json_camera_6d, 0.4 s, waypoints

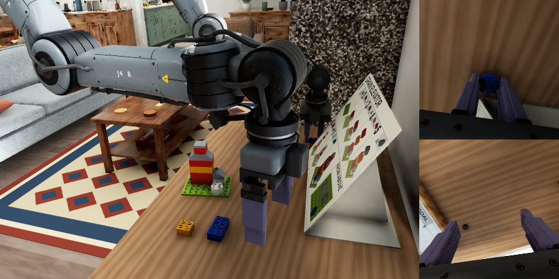R 87 108 496, 5 91 41, 50 -38 78, 94. L 347 -3 1140, 6 91 41, 96 7 -28, 30. Base. Camera 1266, -5 -91 -41
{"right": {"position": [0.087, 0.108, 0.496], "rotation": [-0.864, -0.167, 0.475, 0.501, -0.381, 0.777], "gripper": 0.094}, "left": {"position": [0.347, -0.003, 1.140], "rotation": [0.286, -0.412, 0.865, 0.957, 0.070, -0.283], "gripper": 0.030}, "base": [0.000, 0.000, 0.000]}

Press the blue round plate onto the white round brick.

{"right": {"position": [0.087, 0.108, 0.496], "rotation": [-0.864, -0.167, 0.475, 0.501, -0.381, 0.777], "gripper": 0.094}, "left": {"position": [0.308, -0.060, 1.065], "rotation": [0.268, -0.408, 0.873, 0.962, 0.063, -0.266], "gripper": 0.000}, "base": [0.000, 0.000, 0.000]}
